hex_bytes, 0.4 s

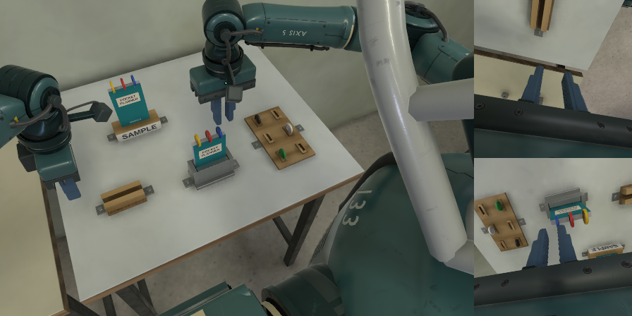R -19 497 468, -1 100 -2, -89 -2 -45, 16. L -284 508 309, -10 99 -4, 45 1 -89, 30. Base. Camera 1492, 1 81 59, 100 -2 0

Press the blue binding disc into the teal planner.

94E6046288137F97FEDBB800800800800800800BB1800800800
